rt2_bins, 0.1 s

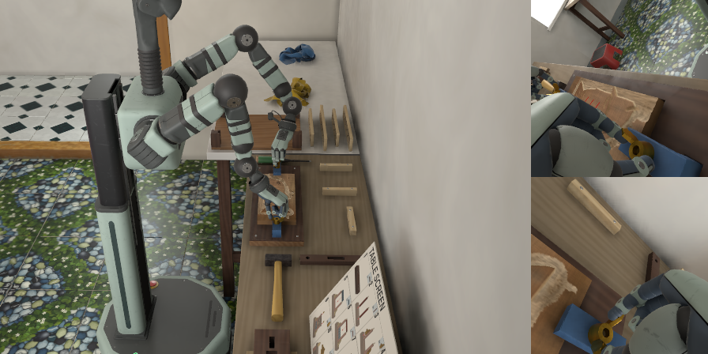R 439 -165 77, 0 1 -100, 97 -25 0, 13, tips 4 21 104, 14 56 106, 5 37 62, -8 34 55. L 442 162 76, 0 -1 -100, 39 92 -1, 13, tips 19 -22 105, 12 -59 106, 5 -37 62, -9 -33 56. Base. Camera 430 -1699 1217, -1 84 -54, 100 2 0

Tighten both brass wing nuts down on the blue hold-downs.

0 128 128 128 128 128 128 255 128 128 128 128 128 128 128 128 128 128 128 128 128 128 128 128 128 128 255 128 128 128 128 128 128 128 128 128 128 128 128 128 128 128
